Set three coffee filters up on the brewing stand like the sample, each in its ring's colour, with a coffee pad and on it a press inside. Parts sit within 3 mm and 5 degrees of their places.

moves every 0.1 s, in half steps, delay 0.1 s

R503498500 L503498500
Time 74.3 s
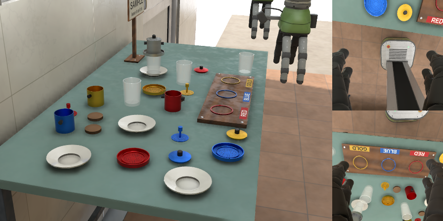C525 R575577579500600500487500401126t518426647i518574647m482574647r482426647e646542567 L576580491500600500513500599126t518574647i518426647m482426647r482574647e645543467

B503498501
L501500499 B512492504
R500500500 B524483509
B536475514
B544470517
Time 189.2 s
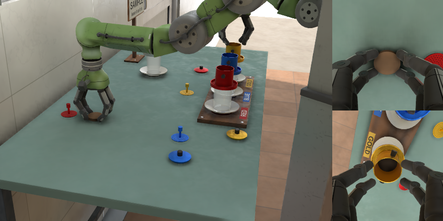C525 R563595615500600500401500486046t518469647i518531646m482531646r482470646e614557562 L448635535500600500403500524029t519522646i518477646m482476646r482522646e517562504

R489482525t500502500i500498500m500498500r500502500 L545458511
R489488548t500506498i500492498m500492498r500508498 L571454517
R493496564t500504500i500497500m500497500r500503500 L590452526
R501502569t500505500i500496500m500496500r500504500 L600452530
R510508564t500503501i500498501m500498501r500502501 L603456533
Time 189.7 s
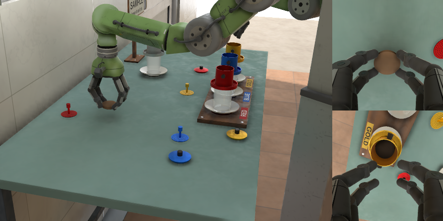C525 R560591624500600500401500486031t518477646i518523645m482523646r482477645e609553569 L461625539499600500403499524029t519522646i518477646m482476646r482522646e529562501

R510510547t500502500i500498500m500498500r500502500 L605458534
R506508525t500505498i500493498m500492498r500508498 L603456536
R503506508t500501500i500500501m500499500r500500501 L602456534
Rt500499501i500500501r500500501 L602456537
Rt500498501 L600456538
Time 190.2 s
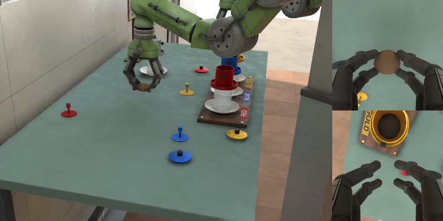C525 R562594634500600500401500486021t518482646i518519645m482518645r482482645e606553575 L484615547499600500403499524029t519522646i518477646m482476646r482522646e542561495

Rt500499500 L599454540
R500498500 L599454543
L600456544
L599458545
L599458545
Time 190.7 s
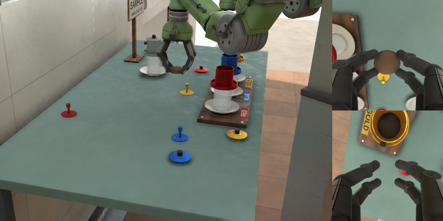C525 R562594635500600500401500486025t518480646i518521647m482520646r482480647e606554575 L512602558499600500403499524029t519522646i518477646m482476646r482522646e546559491

L599460548
L600462550
L600468553
L600474553
L593482551
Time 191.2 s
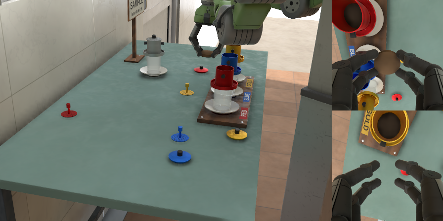C525 R562594635500600500401500486025t518480646i518521647m482520646r482480647e606554575 L537593571499600499403499524029t519522646i518477646m482476646r482522646e545555498

L581492544
L556502531
L535508518
L516508507
hold
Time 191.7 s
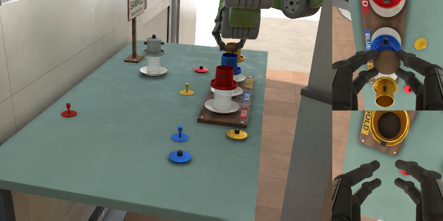C525 R562594635500600500401500486025t518480646i518521647m482520646r482480647e606554575 L554592581499600499403500524029t519522646i518477646m482476646r482522646e547555509

hold
L500498497
hold
hold
hold
L499500496
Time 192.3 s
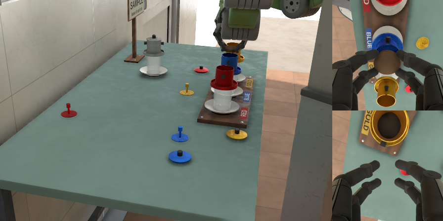C525 R562594635500600500401500486025t518480646i518521647m482520646r482480647e606554575 L555592581500600500403500524029t519522646i518477646m482476646r482522646e547555509

hold
hold
hold
L501502499
L501508499
L501512499
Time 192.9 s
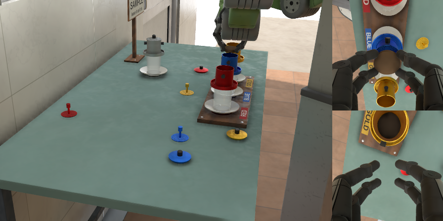C525 R562594635500600500401500486025t518480646i518521647m482520646r482480647e606554575 L555592581500600500403500524029t519522646i518477646m482476646r482522646e547556509

L500512497e500504494
L500510497e499500493
L500506497t500494498i500507498m500509498r500493498e500498494
Lt500498499i500502499m500503499r500498499e500500497
Lt500501500i500499500m500499500r500501500
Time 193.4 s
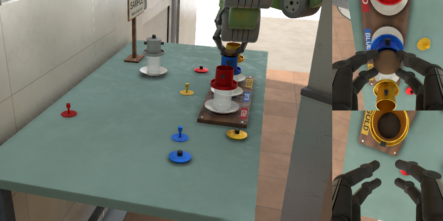C525 R562594635500600500401500486025t518480646i518521647m482520646r482480647e606553575 L555595581500600500403500524029t519522646i518477646m482476646r482522646e547556508

Lt500501500i500499500m500499500r500501500
Lt500502500i500498500m500498500r500502500
L500500497t500502500i500498500m500498500r500502500
Lt500507500i500494500m500494500r500506500
Lr500506500
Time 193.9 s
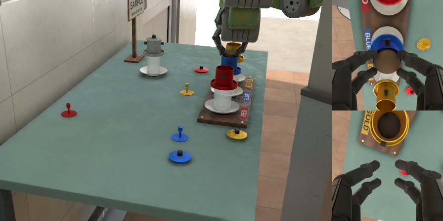C525 R562594635500600500401500486025t518480646i518521647m482520646r482480647e606553575 L555595581500600500403500524034t519524646i518474646m482473646r482525646e547556508

Lm500497500
hold
hold
hold
R493496493 L499490499
R480492486 L493480496t500498500i500502500m500503500r500498500
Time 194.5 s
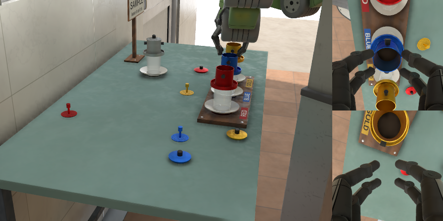C525 R562594635500600500401500486025t518480646i518521647m482520646r482480647e606553575 L555595581500600500403500524046t519530646i518469646m482469647r482531646e547556508

R460490472503500500500 L470476490503500500500t500492500i500508500m500508500r500492500
R442494459504500501500 L445482481t500499500i500502500m500502500r500498500
R429504443506500500500 L418490474t500495499i500507499m500507499r500493499
R422514433506500500500 L401498469503500500500t500497500i500503500m500503500r500497500
R425528428507500501500 L393506469i500504500m500505500r500496500
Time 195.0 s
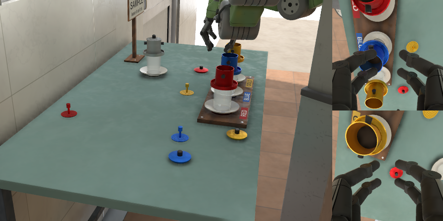C525 R549594625500600503401501486025t518480646i518521647m482520646r482480647e603554574 L542591577501600501403500524035t519525646i518475646m482475646r482525646e545554505

R431540428506500503500 L393512469503498500500t500496501i500503501m500503501r500497501
R438550429506500503500 L393516469t500499500i500502500m500503500r500498500
R441554429 L393518469501500501500t500495498i500508498m500508498r500492498
R442556431504500504500 L393518469503500503500t500499500i500501500m500502500r500499500
R444558432504500504500 L393520469504500501500i500500501m500499501
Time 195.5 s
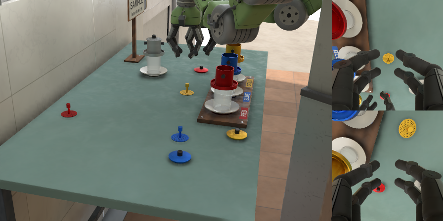C525 R533604609500600508401501486025t518480646i518521647m482520646r482480647e599561569 L517594570502600503403501523026t519521646i518479646m482480646r482520646e542555500

R448556439506500503500 L393522469i500498501m500497501
R456552450 L394524470501500501500
R472540469 L393524471503500503500
R489528486 L393524471503500503500
R499514496500498503500 L394524470503500503500
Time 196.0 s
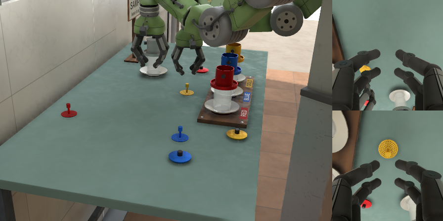C525 R521617596499599512401501486025t518480646i518521647m482520646r482480647e594565566 L489600563503600506403501524025t519520647i518480646m482480647r482520646e536557502

L397526470503500500500
L397526470
R503500500 L394526470503500503500
L393526471503500503500
L394526470503500503500
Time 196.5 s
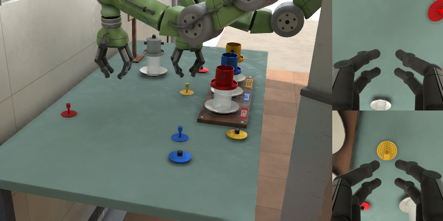C525 R520619595498599512401500486025t518480646i518521647m482520646r482480647e595565565 L462607555504600509403501524025t519520647i518480646m482480647r482520646e523557507

L395526471504500501500
L398528471
L407526474503498503500
L419526479
L445524484503500503500
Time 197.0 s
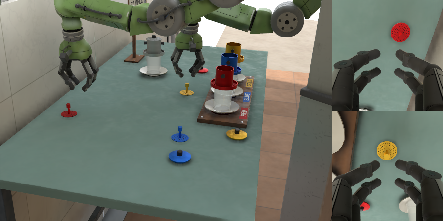C525 R520619595498599512401500486025t518480646i518521647m482520646r482480647e595565565 L433616547504599511403501523025t519520647i518480646m482480647r482520646e504552510

L470518493
L490510499
hold
hold
hold
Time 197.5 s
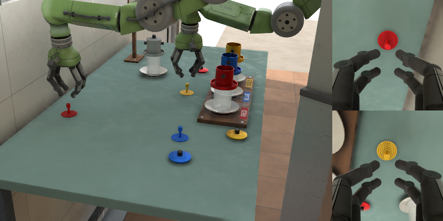C525 R520619595498599512401500486025t518480646i518521647m482520646r482480647e595565565 L427619546503599512403500524025t519520647i518480646m482480647r482520646e497550510

hold
hold
L504498501
hold
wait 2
R504506501e496514501 L504506501499500501500e499514504
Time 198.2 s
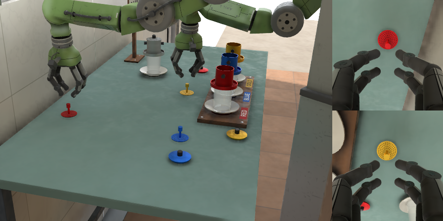C525 R520619595498599512401500486025t518480646i518521647m482520646r482480647e595565565 L427619546503599512403500524025t519520647i518480646m482480647r482520646e497550510

R504516501 L504516501
R503528503 L504526501
R501532501 L501528501
R503534500 L503534500
R504530499 L503526500
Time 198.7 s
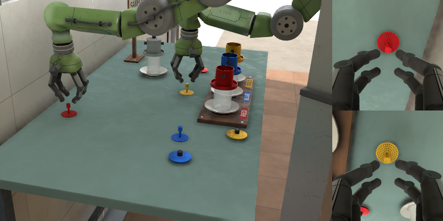C525 R520626596499599511401500486025t518480646i518521647m482520646r482480647e595568565 L427626546503599512403500524025t519520647i518480646m482480647r482520646e497552511

R503518500 L504516499
R504510499 L504508499
R503502500 L501502499
hold
hold
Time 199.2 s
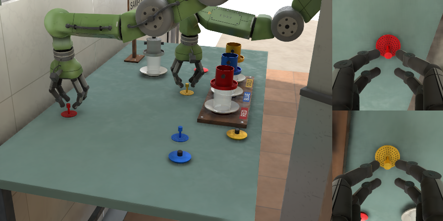C525 R520629596498599512401500486025t518480646i518521647m482520646r482480647e595569565 L427629546503599512403500524025t519520647i518480646m482480647r482520646e497553511

Rt500502500i500497500m500498500r500503500 L503498500t500497500i500503500m500503500r500498500
Rt500505500i500495500m500496500r500505500 Lt500495500i500505500m500505500r500496500
Ri500495500r500505500 Lt500495500m500505500r500495500
Rt500505500i500495500m500496500r500505500 Lt500495500i500505500m500505500r500495500
Rt500505500i500495500m500496500r500505500 Lt500495500i500505500m500505500r500495500
Rt500505500i500495500m500496500r500505500 Lt500495500i500505500m500505500r500495500
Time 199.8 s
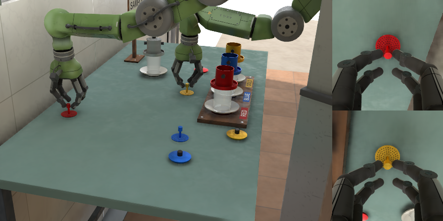C525 R520629596498599512401500486013t518486646i518515647m482516646r482486647e595569565 L427629546503599512403500524013t519514647i518485647m482485647r482515646e496553511

Rt500504500i500495500m500496500r500504500 Li500505500m500504500r500495500
Rt500499500i500499500m500496501 Lt500498499i500503499m500503499r500498499
Rt500503499i500495498m500497499r500504499 Lt500495497i500508496m500507497r500494497
Rt500507497i500490495m500493497r500508496 Lt500492496i500511495m500509496r500492496
Rt500509497i500488495m500492496r500509496
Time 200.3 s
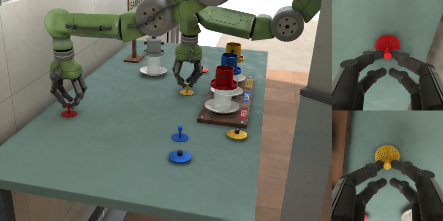C525 R520629596498599512401500486010t518487647i518513647m482511647r482490647e595569565 L427629546503599512403500524009t519512647i518487647m482491646r482510645e496553511

Rt500509496r500508496
hold
hold
Rt500508497
hold
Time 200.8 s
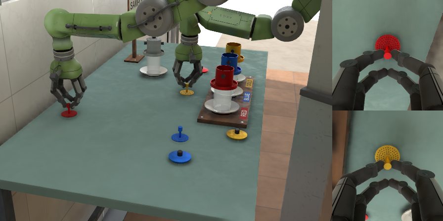C525 R520629596498599512401500486008t518489646i518512647m482508645r482495644e595569565 L427629546503599512403500524008t519511646i518488646m482494644r482507644e496553511

L503496500
hold
R504498501
hold
R503498500
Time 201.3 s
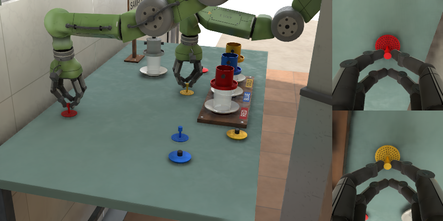C525 R521629596498599512401500486008t518489647i518512647m482508645r482495644e596569565 L427629546503599512403500524008t519511646i518488646m482494644r482507644e497553511

L504496499
R503490500 L506490500
R504478501 L513480501
R510456504 L535472507
R520436509 L562470511
R538418518 L589470519499500499500
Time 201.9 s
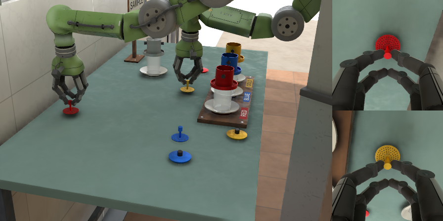C525 R521626596498599512401500486008t518489647i518512647m482508645r482495644e596568565 L429627547502599512403500524008t519511646i518488646m482494644r482507644e500554510

R554408528 L606472524
R565406534 L616474526
R571408537 L617474527
R572410538 L616472526
R573414540 L616470523
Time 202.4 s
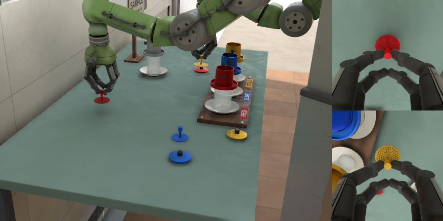C525 R534602603497599512401499485008t518489647i518512647m482508645r482495644e603564565 L455619553502599511403499524008t519511646i518488646m482494644r482507644e521561506

R579422543 L615466521
R585436545 L615462519
R589462547 L613456517
R585488545 L612452513
R562508534 L610450509
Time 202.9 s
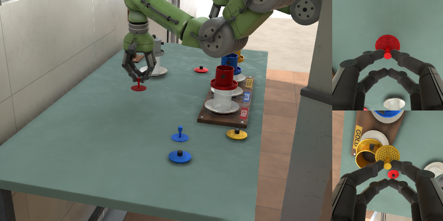C525 R552585613497599512401499485008t518489647i518512647m482508645r482495644e611556564 L481611557502599511403499524008t519511646i518488646m482494644r482507644e538563499

R537514520 L609448504
R516512507 L607446500
L606444496
R501500499501502499500 L606444490
L608444486
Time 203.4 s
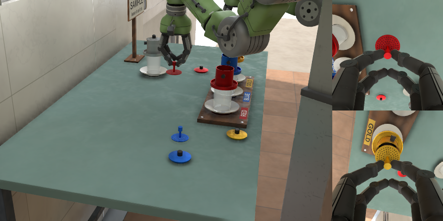C525 R563587619498599511401500485008t518489647i518512647m482508645r482495644e614557563 L509598559502599511403499524008t519511646i518488646m482494644r482507644e547559489

L609450479
L610458475
L605474472
R500498497 L592490471
L564508476
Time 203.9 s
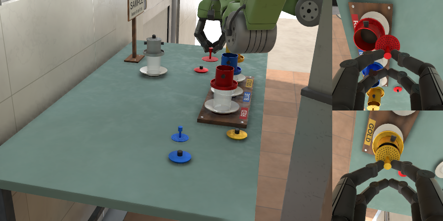C525 R563587619499599512401500486008t518489647i518512647m482508645r482495644e614557563 L536585555502599512403499524008t519511646i518488646m482494644r482507644e548555478

L537516486
L517514494
hold
hold
hold
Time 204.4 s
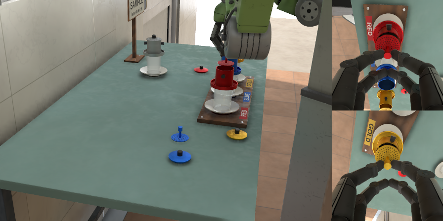C525 R563587619499599512401500486008t518489647i518512647m482508645r482495644e614557563 L548587551503599511403500524008t519511646i518488646m482494644r482507644e545557474

hold
hold
L499502499
R500500497
hold
hold
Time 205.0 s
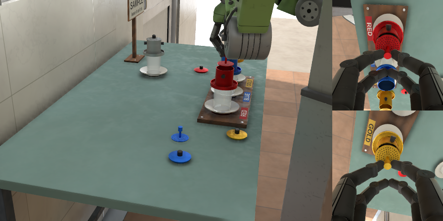C525 R563587619499599512401500486008t518489647i518512647m482508645r482495644e614557563 L547587551503599511403500524008t519511646i518488646m482494644r482507644e546557474

hold
R501504501 L500504497
R501512501 L500512497
R501520501e506506494 L501520499
R501526499e507508493 L500526500e499508499
R501528499 L500528500
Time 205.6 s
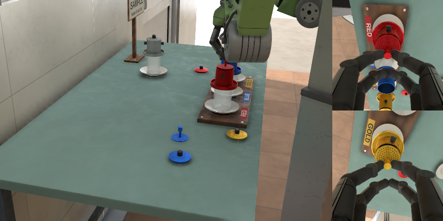C525 R563589619499599512401500486008t518489647i518512647m482508645r482495644e614558562 L547589551503599511403500524008t519511646i518488646m482494644r482507644e546559474

R501528499 L501528499
R501524499 L501524499
R501520499 L501520499
R500512500 L501512499
R500506500 L501506499
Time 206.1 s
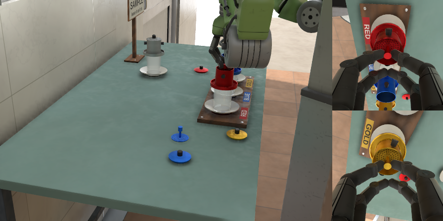C525 R563596619499599512401500486008t518489647i518512647m482508645r482495644e615561561 L547597551503599511403500524008t519511646i518488646m482494644r482507644e546562472

R501502499
hold
hold
Rt500504498i500494498m500497499r500503499 Lt500496499i500506498m500502499r500498499
Rt500501500i500499500m500499500r500501500 Lt501500500i500501500m500501500r500499500
Rt500499500i500501500m500501500r500499500 L500500500t500501500i500499500m500499500r500501500
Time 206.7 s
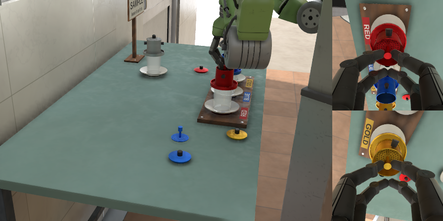C525 R563597619499599512401500486008t518488647i518512647m482508645r482495644e615561561 L547597551503599511403500524008t519512647i518488646m482494645r482507644e546562472

Rt500498500i500502500m500502500r500498500 Lt500502500i500498500m500498500r500502500
Rt500498500i500502500m500503500r500498500 Li500498500m500497500r500503500
Rt500498500i500502500r500497500 L500500497t500502500r500502500
Rm500502500r500495500 Lm500496501r500502501
Rm500503501r500494501 L501500499m500495501r500503501
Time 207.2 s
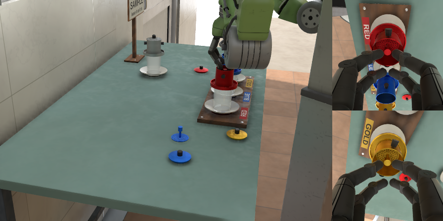C525 R563597619499599512401500486014t518485647i518515647m482511645r482492645e615561561 L547597551503599511403500524014t519515647i518485647m482491645r482510644e546562472

Rm500503501r500494501 Lt499500500m500495502r500504502
Ri500500499m500503501r500496501 Lm500496501r500504501
Rm500503501r500497501 Lr500503501
Lm500498500
R500492500 L500494500
R499482501 L500484500
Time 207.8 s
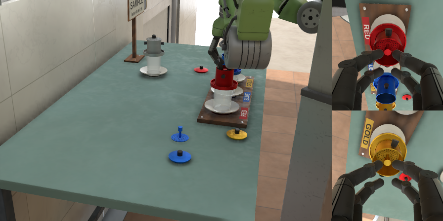C525 R563597619499599512401500486015t518485647i518516646m482515646r482485646e615561561 L547597551503599511403500524014t518515647i518485647m482485646r482515646e546562472

R490476513t500494499i500505500m500505500r500494500 L489478506t500505500i500495500m500495500r500506500
R479480532i500506500m500506500 L472478514
R472490554t500495500 L449486528
R474500571 L425496541t500502500
R498512575 L409510548i500499500
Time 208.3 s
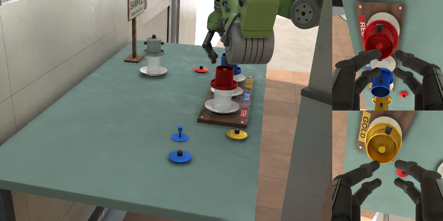C525 R560593624499599512401500486024t518480646i518520646m482519646r482480646e610559567 L543593553503599511403501524022t518519647i518481647m482481646r482519646e547560476

R534524565 L404522545
R568536554 L404532539
R590544545 L405540532
R600548538 L405544527
R602552534 L405548524
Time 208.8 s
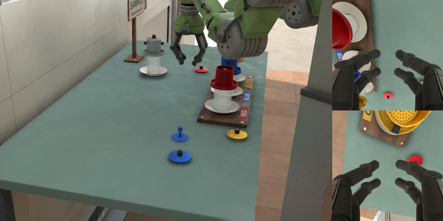C525 R566599641499599511401500486027t518479647i518522646m482521647r482479646e609562573 L520598564504599511403502524025t518520647i518480647m482480646r482521646e545562492

R600554533 L402548521
R600554530 L401550517
R596552529 L407550514
R589550524 L418548508
R569544519 L439542504
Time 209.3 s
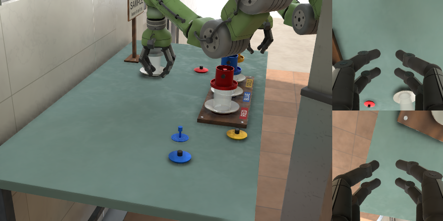C525 R594614651498599511401499486027t518479647i518522646m482521647r482479646e615566570 L493612570504599511403502524025t518520647i518480647m482480646r482521646e536565504

R544536510 L465532501
R521522504 L486522500
L496510499
hold
hold
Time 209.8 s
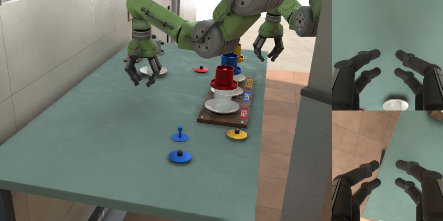C525 R605622654498599512401500486027t518479647i518522646m482521647r482479646e617568570 L484620571503599511403501524025t518520647i518480647m482480646r482521646e532566507

R500500497
B500499502
B499495510
B497490522
B495485534
